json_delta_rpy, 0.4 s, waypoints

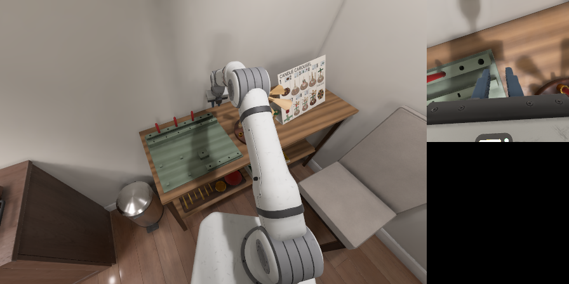R 780 238 118, 30 9 -95, 36 -93 3, 26. Camera -2 159 776, 61 7 -79, 12 -99 0

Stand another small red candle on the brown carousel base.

{"arm": {"position": {"x": -11.0, "y": 34.2, "z": -1.3}, "rotation": {"roll": 5.1, "pitch": -1.5, "yaw": 27.2}}}
